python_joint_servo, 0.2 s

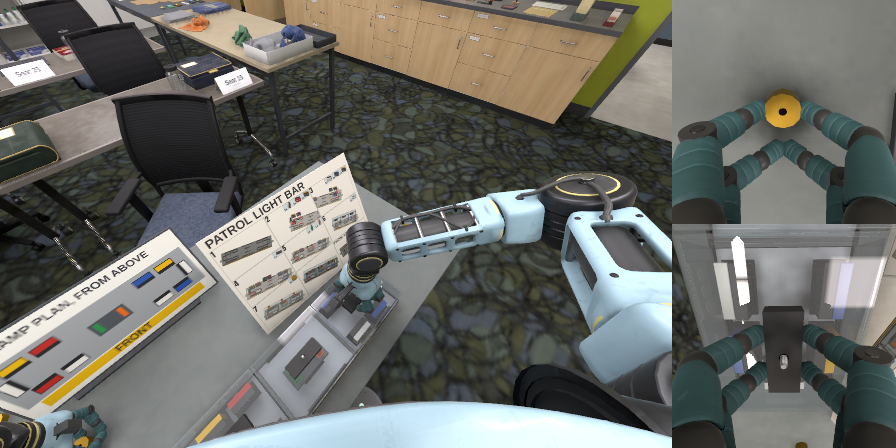R joints 77 38 -108 118 68 -73 46, 344 -95 946, 0 0 -100, 77 64 0, 26, tips 19 -21 130, 19 21 130, -19 21 131, -19 -21 130. L joints 38 107 -104 116 -113 27 46, 161 486 869, 0 0 -100, 91 42 0, 22, tips 19 18 130, 19 -20 131, -19 -6 126, -19 6 127. Torso joints 839. Base. Camera 126 -9 1531, 60 -9 -79, -15 -99 0
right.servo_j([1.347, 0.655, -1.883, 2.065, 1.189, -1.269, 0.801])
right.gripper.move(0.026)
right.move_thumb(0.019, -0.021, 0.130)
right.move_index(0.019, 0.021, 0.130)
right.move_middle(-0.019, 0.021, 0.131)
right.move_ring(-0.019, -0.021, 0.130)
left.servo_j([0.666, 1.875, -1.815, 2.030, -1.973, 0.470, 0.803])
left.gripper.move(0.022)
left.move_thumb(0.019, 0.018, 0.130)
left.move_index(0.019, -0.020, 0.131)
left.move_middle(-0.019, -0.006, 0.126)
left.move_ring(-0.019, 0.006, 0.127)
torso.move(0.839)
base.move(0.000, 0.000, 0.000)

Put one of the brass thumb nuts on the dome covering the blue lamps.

right.servo_j([1.346, 0.656, -1.883, 2.064, 1.190, -1.267, 0.798])
right.gripper.move(0.032)
right.move_thumb(0.019, -0.025, 0.130)
right.move_index(0.019, 0.025, 0.130)
right.move_middle(-0.019, 0.025, 0.131)
right.move_ring(-0.019, -0.025, 0.130)
left.servo_j([0.719, 1.905, -1.760, 2.204, -2.083, 0.627, 1.043])
left.gripper.move(0.008)
left.move_thumb(0.019, 0.003, 0.124)
left.move_index(0.019, 0.004, 0.120)
left.move_middle(-0.019, 0.004, 0.122)
left.move_ring(-0.019, -0.004, 0.122)
